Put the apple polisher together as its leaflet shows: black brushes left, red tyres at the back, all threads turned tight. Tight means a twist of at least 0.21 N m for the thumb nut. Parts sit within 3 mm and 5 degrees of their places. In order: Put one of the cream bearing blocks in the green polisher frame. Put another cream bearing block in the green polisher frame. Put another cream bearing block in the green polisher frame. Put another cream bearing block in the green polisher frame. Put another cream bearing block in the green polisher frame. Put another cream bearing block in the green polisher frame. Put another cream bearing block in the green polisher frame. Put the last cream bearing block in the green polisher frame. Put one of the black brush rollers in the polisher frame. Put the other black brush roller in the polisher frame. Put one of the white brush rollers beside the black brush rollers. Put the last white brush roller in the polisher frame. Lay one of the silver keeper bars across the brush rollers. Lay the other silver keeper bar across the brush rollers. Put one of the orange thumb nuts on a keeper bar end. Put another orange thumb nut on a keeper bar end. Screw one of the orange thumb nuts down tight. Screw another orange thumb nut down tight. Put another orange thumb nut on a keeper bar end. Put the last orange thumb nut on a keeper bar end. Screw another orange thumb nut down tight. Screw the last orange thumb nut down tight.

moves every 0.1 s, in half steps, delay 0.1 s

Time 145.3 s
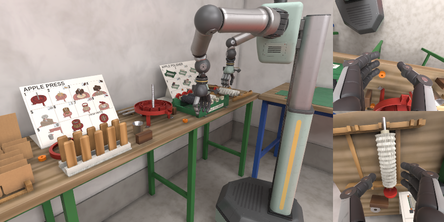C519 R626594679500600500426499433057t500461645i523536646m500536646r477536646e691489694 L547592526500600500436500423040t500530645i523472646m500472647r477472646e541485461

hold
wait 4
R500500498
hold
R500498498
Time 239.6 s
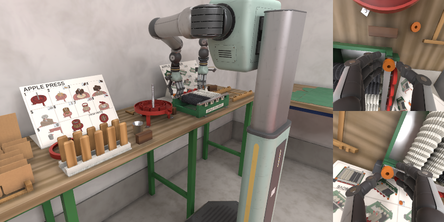C519 R571589656500600500477500403035t500472645i523526646m500525646r477525647e632485630 L518589601500600500421500561035t500527645i523475646m500474646r477475647e495490536

R503498492500388500500 L507498495502388500500e506498505
R503498494500388500500 L504498496502390500500e505500507
R503498494500390500500 L504498496500390500500e510502505
R503498494500390502500 L504498498500388500500e512504505
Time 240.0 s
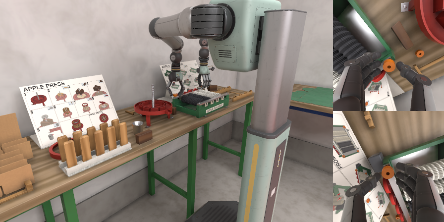C519 R571589655500600500557500418035t500472645i523526646m500525646r477525647e632482630 L519589601500600500401500483035t500527645i523475646m500474646r477475647e495490536

R503496494500388500500e496496500 L502498500502388500500e509502507
R503496494500388500500 L502498500502390500500e508504505
R504498496500388500500e500508500 L502498498502388500500e508502505
R504498498500388500500 L502498500502388500500e509504507
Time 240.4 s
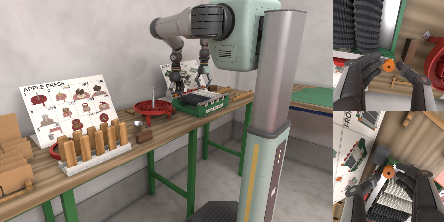C519 R572589655500600500599500487035t500472645i523526646m500525646r477525647e632480630 L520589602500600500446500416035t500527645i523475646m500474646r477475647e496490537

R506498499500390500500e500506500 L500498502500390500500e513506505
R504496498500388502500 L500498500500390500500e512508505
R504498498500394500500t500502500i500499500m500498500r500498500 L500498500502394500500t500498500i500501500m500501500r500502500e506508503
R502498500500416500500t500506500i500496500m500495500r500495500 L500498498502416500500t500495500i500504500m500505500r500505500
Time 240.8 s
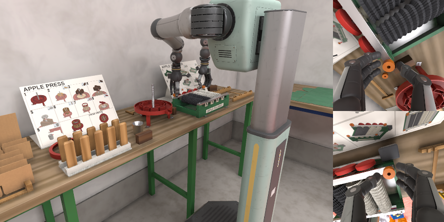C519 R573589655500600500577500564035t500472645i523526646m500525646r477525647e633481630 L520589603500600500525500403035t500527645i523475646m500475646r477475647e497491538

R500498500500444500500r500495500 L498498498502444500500t500495500r500505500
R500498498500472500500t500506500i500496500m500495500r500495500 L498498498500472500500t500495500i500504500m500505500r500505500
Rt500505500i500496500m500501500r500495500 Lt500495500i500504500m500505500r500505500
Rt500501500i500496501 Lt500499500i500504500m500500501
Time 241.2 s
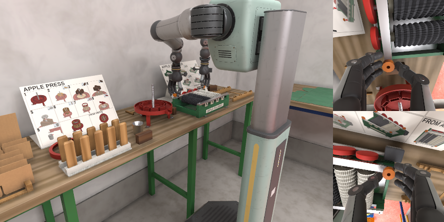C519 R573589656500600500550500587026t500478645i523521646m500522647r477519647e632479630 L520589603500600500558500418025t500522645i523480646m500479647r477481647e497493537

Rt500505498i500499500m500497499r500498499 Lt500495498i500501500m500502499r500502499
R500498498500504500500t500513495i500496498m500491498r500495498 L500498496502504500500t500486495i500504499m500507498r500505498
R500498496500518500500t500520492i500492497m500488497r500492497 L500498496500520500500t500479491i500508497m500512496r500508497
R500496496500540500500t500519492 L500498496500542500500t500482492i500507497
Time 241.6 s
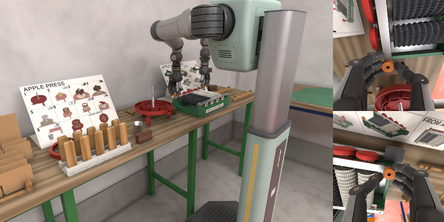C519 R573589655500600500552500585024t500481645i523517645m500522647r477515645e632479630 L520589603500600500555500416023t500520644i523483646m500479647r477485645e497493537

R498496498500572500500m500486496r500495498 L498498496500574500500t500483493i500506498m500514496r500507498e507478507
R498496498500598498500t500515494r500498500 L498498496500602500500t500484494i500502500r500506498
R498498498500610498500t500513496i500499500m500487497r500500501 L498496496500616500500t500485495m500513496r500505499
R498498496502612500500t500511496m500488497r500502501 L498496496500620500500t500486495i500499501m500512496r500504499e510468505
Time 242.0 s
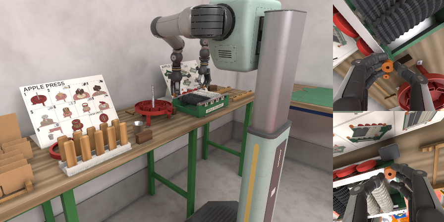C519 R572589655500600499594500534023t500482644i523514645m500523647r477509644e632482630 L520589602500600500488500401022t500519644i523489644m500480647r477486645e497488538

R498496496502612500500t500510497i500500501m500490498 L496498496500620500500t500487495m500511497r500503499
R498498496500612500500t500507497i500501500m500490498r500503501 L496498496500620500500t500488495i500498500m500510497r500502499e515464506
R498498496500610500500t500506498m500492498r500503501e496512502 L496496498498618500500t500489496i500497500m500509497r500501499
R498498496500606500500t500504499i500502500m500493498r500503501 L496496498498616500500t500490497i500497501r500501500e519476508
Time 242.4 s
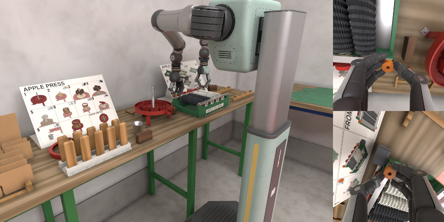C519 R571589655500600500593500463023t500482645i523515645m500523647r477512645e634485630 L519590601500600500422500437022t500520645i523488644m500480647r477486645e498482538

R498498498500606500500m500493498r500503501 L498498498500614500500
R498498498500608500500 L498498498500614498500t500488495i500500501e508494503
R498498498500606500500 L498496500500614498500e506500503
R498498498500608500500i500501500 L498498500500616500500t500489496e504506502
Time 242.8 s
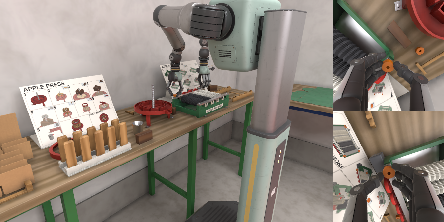C519 R571589656500600500530500405024t500480645i523516645m500522647r477515646e634488630 L518590601500600500403500525023t500520645i523486645m500479647r477486646e500477539

R500498498500606498500 L500498500500616500500e510504505
R504498498498606498500m500496499 L500496500498616500500e510504505
R504498496500608500500 L502496500498616500500e510504505
R505500494500606500500m500497499 L502498500500612500500e504506502
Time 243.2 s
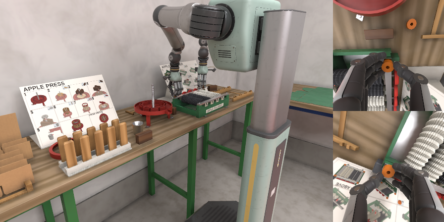C519 R570589657500600500462500407022t500480646i523517645m500520647r477515646e634490630 L517590602500600500446500584023t500519644i523486645m500479647r477486646e501476539

R505498494500606500500 L502496498500614500500t500491497e504506502
R505498492500604500500 L502496498500612500500i500499499e508512505
R503498492500606500500t500508497 L504498498498614500500e506512505
R503498490498604500500r500499499e494504501 L504498498498614500500i500499500e506510505
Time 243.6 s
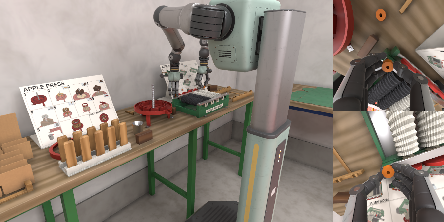C519 R572589658500600500408500461023t500479646i523517645m500520646r477515646e635493630 L517590603500600500525500597023t500520645i523486645m500479647r477486646e501477539

R501498490498606500500e492498501 L504498496498616500500t500490496r500502499e508512505
R499498490500608500500t500509497i500499500m500496499e494502501 L504498496498614500500t500489496i500501500m500510497r500503499e506512505
R497498490500604500500t500510497i500498500m500495499r500499500e496508500 L504498496500612498500e504510502
R497498490500604500500t500511496m500494499e494500503 L503498494500612498500e506510505
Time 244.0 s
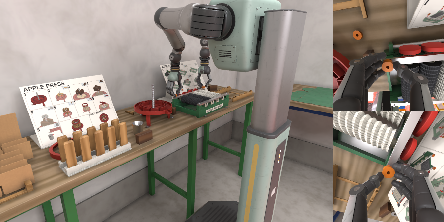C519 R574589658500600500412500547022t500480645i523517645m500520647r477514645e636493629 L519590604500600500593500536023t500519644i523486645m500479647r477486646e501479539

R495498489500606500500e496500500 L503498494500608500500t500492498m500507498r500502499
R493498489502608500500t500509497e496506500 L500498496500584500500t500498499i500499500m500502499r500501500
R493498491502604502500t500506498i500499500m500496499 L500496496498556500500t500501500m500499500r500499500e513492505
R493498493500582502500t500502500i500499500m500499500 L498498496500528500500i500498500
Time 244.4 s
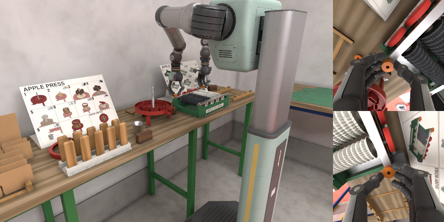C519 R574589657501600500463500593022t500481645i523517646m500520647r477513645e637493629 L519590603500600500598500478024t500520645i523486645m500478647r477486646e502477540

R490498495500552500500t500499500i500501500m500501500r500501500 Lt500501500m500499500r500499500
R490498497500526500500 Li500498500m500499500r500498500
Rt500499500i500502500m500501500r500502500 Lt500503500i500496500m500497500r500496500
Ri500502500r500502500 Lt500506500i500493501m500496500r500491501
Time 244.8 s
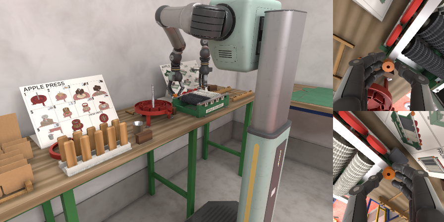C519 R573589656501600499496501600026t500478646i523517646m500522647r477514645e637495629 L519590603500600500596500471028t500522645i523484645m500477647r477484646e503477540

Rt500498499i500504500m500503499r500504500 Lt500506500i500492502m500497500
Rt500494499i500507501m500506500r500509501 Lm500499500
R498496498502492500500t500494499m500505500r500509501 L500498498500494500500t500501500i500496501r500497500
R500498498502476500500m500502500r500507501 L498498498500478500500r500498500
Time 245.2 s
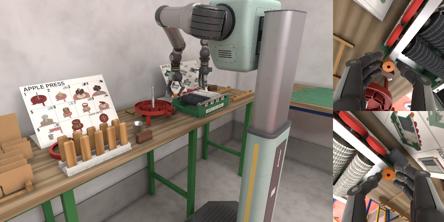C519 R573589656500600499495501600033t500475645i523522646m500526647r477520646e637495629 L519590603500600500596500472037t500528645i523476647m500474647r477476647e503477540

R500498498500452500500t500499500m500499500 L500498496500452500500e490526499
R500498498500420500500 L498498496500422500500
R496496500500398502500e488488503 L497500494500402500500e483544494
R496496500500392500500r500501500 L497500494502394500500
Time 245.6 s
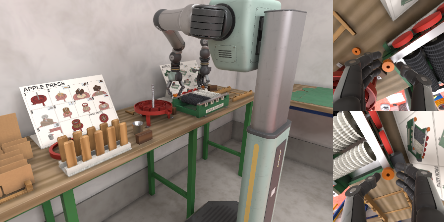C519 R573589657500600500452500588036t500472645i523525647m500526647r477525646e637494629 L519590603500600500599500515036t500528645i523475647m500474647r477475647e500481539

R496496500500388500500 L497498494502390500500
R496498498498388500500 L497498494500394500500
R498498498500390500500e486484502 L499498492500394500500e498524502
R496498498500390500500 L501498492500394502500e502524500
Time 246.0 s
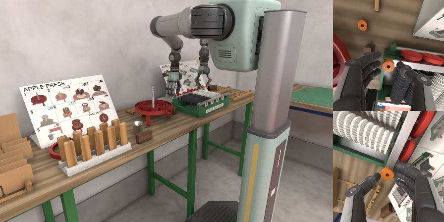C519 R572589657500600500401500514035t500473645i523525647m500526647r477525646e635491630 L518590603500600500549500587036t500528645i523475647m500474647r477475647e496489537

R496498498500388502500 L501498492502392502500e500518500
R496498496500388500500 L501500492502390500500e500504500
R497496494500390500500 L501498492502392500500e504492504
R497498492500388500500 L501498494500392500500e506502501
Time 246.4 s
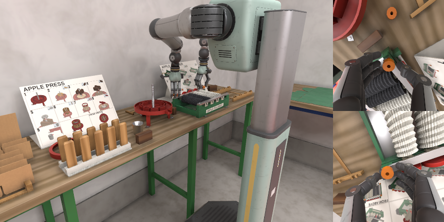C519 R571589657500600500423500436035t500473645i523525647m500526647r477525646e633488630 L518590602500600500470500595036t500528645i523475647m500474647r477475647e495490537

R499498494500390502500 L503498494500394500500e506506501
R499498494500390500500 L505498494502392500500e504502502
R501496494500390500500 L505498494502392500500e504500502
R499496492500390500500 L505498494502392500500e506502505
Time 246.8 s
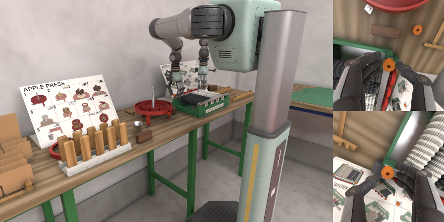C519 R571589656500600500485500401035t500473645i523525647m500526647r477525646e632486630 L518589601500600500416500554036t500528645i523475647m500474647r477475647e495491536

R503498492500388500500 L505500494502390500500e506500503
R503498492500388502500 L504498496502392500500e506504503
R503498492500386500500 L504498498500390500500e512504505
R503496494500390500500e494496501 L504498498500392500500e512500505
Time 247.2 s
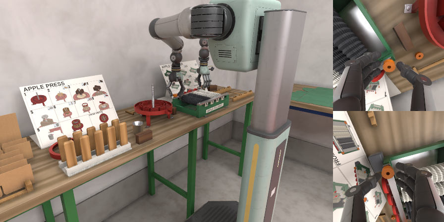C519 R571589655500600500571500430035t500473645i523525647m500526647r477525646e631481630 L519590601500600500406500466036t500528645i523475647m500474647r477475647e496491537

R504496496500390500500 L502498500502392500500e508502503
R506498497500390500500e498500500 L502498500502392500500e508506503
R502498496500388502500e500508500 L502498500502392500500e510502505
R504498496500388500500 L500498500502392500500e508502503
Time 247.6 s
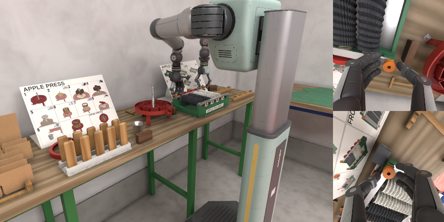C519 R572589655500600500600500493035t500473645i523525647m500526647r477525646e632481630 L520590602500600500450500414036t500528645i523475647m500474647r477475647e496491537

R504498498500388500500e498506500 L500498500502390500500e508504503
R502496500500388500500 L500498500502390500500e509506507
R504498500500400500500t500503500i500497500m500497500r500498500 L500498500500402500500t500497500i500503500m500503500r500503500e512506503
R502496500500424502500t500505500i500495500m500495500r500495500 L500498498500426500500t500495500i500505500m500506500r500505500
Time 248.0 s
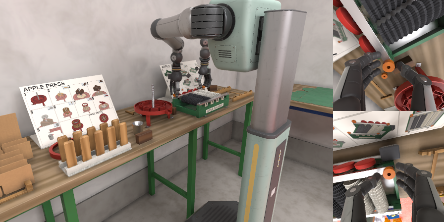C519 R573589656500600500567500574034t500473645i523524647m500525647r477525646e632480630 L520590603500600500535500406035t500527645i523475647m500474647r477475647e497491538

R502498496500452500500t500505500i500495500m500495500 L500498498502454500500t500495500i500505500r500505500
R500498496500478500500t500505500i500495500m500495500r500495500 L498498498502478500500t500495500i500505500m500506500r500505500
Rt500505500i500496500m500499500r500495500 Lt500495500i500504500m500505500r500504500
Rt500504499i500498499m500497499r500499500 Lt500493498i500503499m500504499r500503499
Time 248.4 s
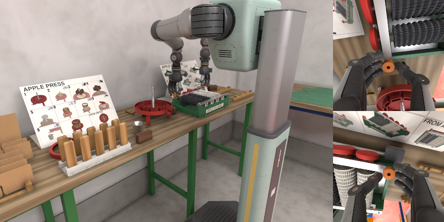C519 R573589656500600500549500587026t500478645i523519647m500522647r477520646e632479630 L520590603500600500555500416026t500523645i523481647m500479647r477481647e497493537

Rt500511496i500495498m500492497r500496498 Lt500486495i500506498m500508497r500506498
R500498498500508500500t500517493i500492497m500488496r500493497 L500498496500508500500t500483493i500507497m500510496r500507497
R500498498500524500500 L500498496500526500500
R498496498500548500500t500517493i500494498m500486496r500494498 L498498496500552500500t500484494i500505499m500514496r500506499
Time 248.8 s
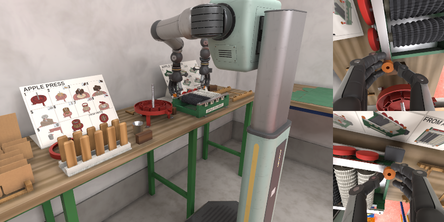C519 R573590655500600499553501585023t500481644i523513645m500522647r477514644e632479630 L520590603500600500550500414023t500519644i523487644m500479647r477485645e497493537

R498496498500580500500 L498496496500584500500r500505499e508472505
R498498496502604498500m500485496r500498500 L497496494500608500500t500485494i500501500
R498496496502610498500t500514494i500496499r500500501 L497496494500616500500t500486495m500512496r500503499
R496498496500612500500t500513495m500486496 L496498496498620500500t500488495i500498500
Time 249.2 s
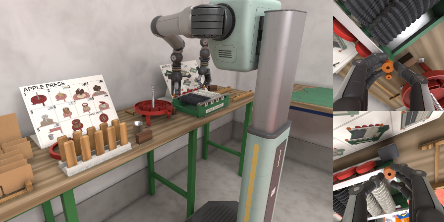C519 R572590655500600500592500538023t500482644i523513645m500522647r477510643e633482630 L520590602500600500488500401022t500519644i523490644m500480647r477486645e497488538

R498498496500612500500t500512496i500497499r500501501 L496496498498620500500t500489496i500498501m500511497r500502499e519464510
R498496496500610500500t500511496m500487496r500501500 L496496498500618500500m500510497
R498498496500608500500t500510496i500498499r500502500 L494496497500616500500r500501500
R496498496500606500500t500509497i500499500m500489497r500502501 L496496500500614500500e515480506
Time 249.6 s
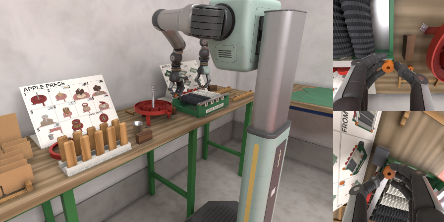C519 R571589655500600500591500458023t500481644i523513645m500522647r477511644e634486630 L520590601500600500417500444023t500520645i523488645m500480647r477486645e499481539

R496498496500608500500r500502501e492510501 L496496500500614500500e508494503
R496498496500606500500 L498496500500614498500e506500503
R496498496500606500500m500490497 L498498502500616498500e504504502
R498498498500608500500t500509497m500491498r500501500 L500496502500616500500e512500505
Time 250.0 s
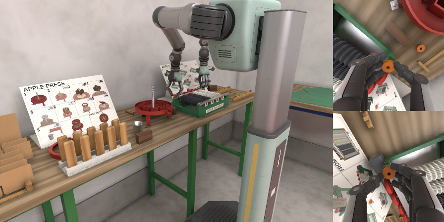C519 R571590656500600500534500406023t500480645i523513645m500521647r477513645e634488630 L518590601500600499403500524023t500520645i523488645m500480647r477486645e500478539

R498498498500606500500 L500496502500612500500e510502505
R498498496500606500500t500508497i500501500r500501500 L502496502500614500500e510504505
R498498496500604500500 L502496502500614498500e504506502
R498498496500606500500m500492498 L504498500500616498500t500490496i500499500e504508502
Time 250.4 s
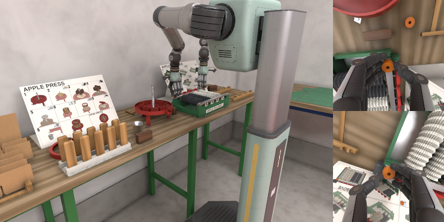C519 R571590657500600500448500414023t500479645i523513645m500520647r477514645e635492630 L517590602500600500462500593023t500520645i523488645m500479647r477486645e500478539

R498498498500606500500t500510497i500499500 L504498500500612500500t500490497e508508505
R500498498500606500500t500512496i500498500r500499500 L506496501500614500500m500510497e508510505
R500498496500604500500m500492498e496504500 L506498499498614500500e506512505
R500498496500606500500e496500502 L506498499498614500500e509510507
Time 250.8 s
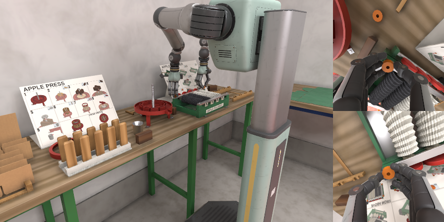C519 R572590657501600500403500477023t500479645i523513645m500520647r477514645e635493630 L517590603500600500543500590023t500520645i523487645m500479647r477486645e501479539

R498498496502606500500 L506498497498612500500e508508505
R499498494502606500500t500511496i500500499 L504498496498612498500t500491497e504504502
R499498494502606500500t500510497m500493498r500501500e498500500 L505498494498614498500r500501499e500514502
R499498494500608500500t500509497 L505498494500616500500m500509497
